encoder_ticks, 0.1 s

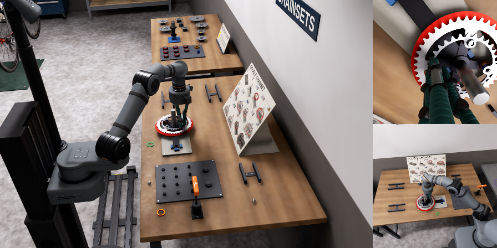R joints 4 -58 50 60 -24 83 116, 493 376 61, 0 1 -100, -100 -8 0, 12. Torso joints 723. Base. Camera 449 -1100 1070, 4 82 -57, 100 -8 -5
2089,1389,2612,2727,1777,2998,3365,12,723,0,0,2048

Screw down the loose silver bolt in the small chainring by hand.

2092,1387,2615,2721,1776,3003,3670,9,723,0,0,2048
